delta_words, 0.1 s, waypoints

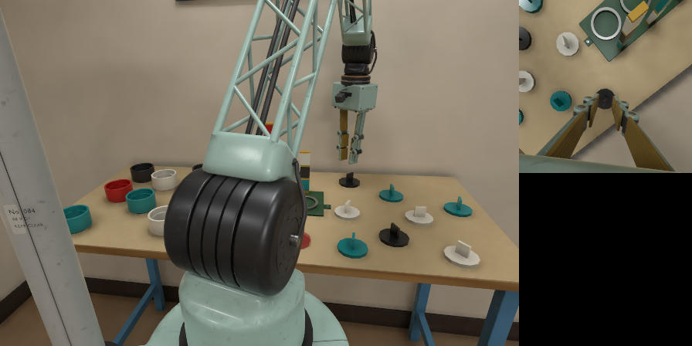R 292 395 1053, -2 100 -2, -54 1 84, 34. Base. Camera 1289, -1 39 92, 100 3 0

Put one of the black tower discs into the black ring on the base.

R right 15 down 25 away 10 tipaway 1 cw 1 tipright 1 B500500500
